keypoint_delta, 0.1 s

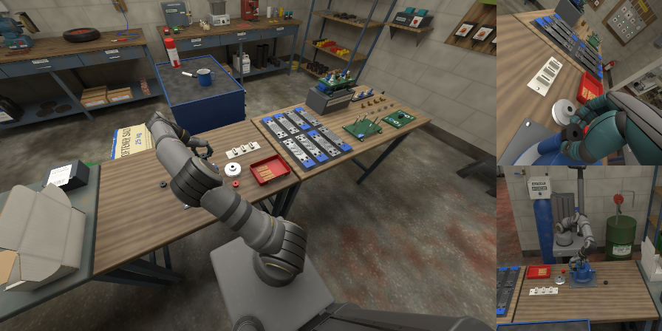R -193 526 484, -1 100 1, 98 0 18, 24, tips 13 20 104, 21 56 105, 6 58 106. Base. Camera 660, 0 78 63, 100 0 0

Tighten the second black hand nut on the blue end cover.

R500501500496501503506501490t500498500i500502500m500501499 B500500500
